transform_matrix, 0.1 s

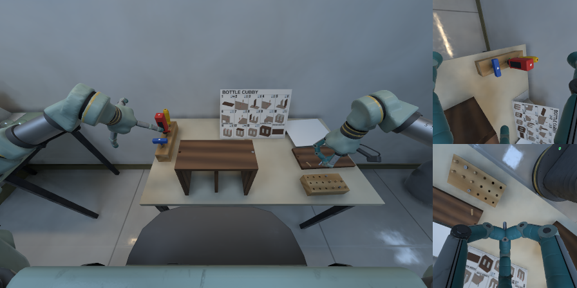R 422 -414 228, 0 0 -100, -5 100 0, 2, tips 0 -8 131, 8 5 131, -8 5 131. L 528 318 310, 60 10 -79, 72 35 59, 142, tips 0 101 134, 88 -51 134, -87 -51 134. Base. Head 0 49. Camera 103 0 690, 66 0 -75, 0 -100 0
right matrix: -0.999 -0.046 -0.003 0.422 -0.046 0.999 -0.002 -0.414 0.004 -0.002 -1.000 0.228; gripper: 0.002; thumb: 0.000 -0.008 0.131; index: 0.008 0.005 0.131; middle: -0.008 0.005 0.131
left matrix: -0.341 0.725 0.599 0.528 0.930 0.354 0.101 0.318 -0.138 0.591 -0.794 0.310; gripper: 0.142; thumb: 0.000 0.101 0.134; index: 0.088 -0.051 0.134; middle: -0.087 -0.051 0.134
base: 0.000 0.000 0.000
head: 0.001 0.851

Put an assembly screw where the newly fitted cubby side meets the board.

right matrix: -0.999 -0.046 -0.007 0.424 -0.046 0.999 0.000 -0.372 0.007 0.000 -1.000 0.258; gripper: 0.015; thumb: 0.000 0.010 0.114; index: -0.016 -0.009 0.103; middle: 0.016 -0.009 0.103
left matrix: -0.341 0.725 0.599 0.528 0.930 0.354 0.100 0.318 -0.139 0.591 -0.795 0.310; thumb: 0.000 0.102 0.133; middle: -0.088 -0.051 0.134
